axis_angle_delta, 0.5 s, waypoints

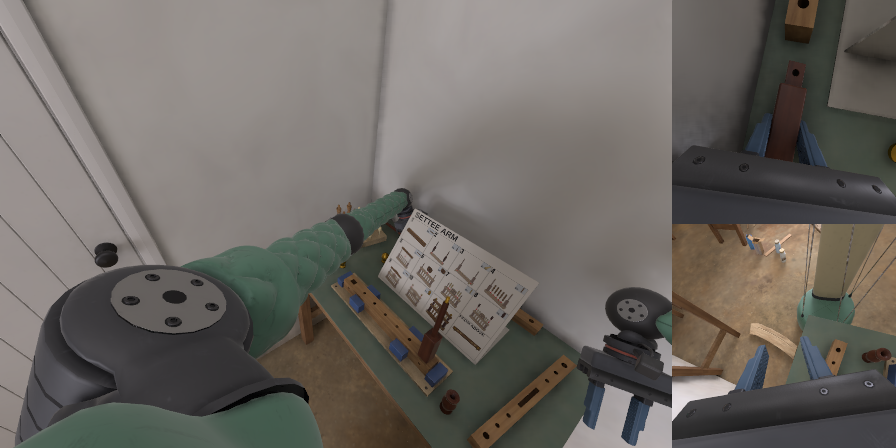R 590 -131 248, -62 -26 -74, -39 92 0, 46. L 978 514 23, 5 -43 -90, -99 12 -12, 34. Base. Camera 126 66 834, 52 59 -62, 74 -67 -1

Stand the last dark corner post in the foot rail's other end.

right position: 0.0 0.0 0.0
left position: -1.6 0.1 19.0; rotation: 0.19 -0.84 -0.51 14.2; gripper: 2.3
base: 0.0 0.0 0.0
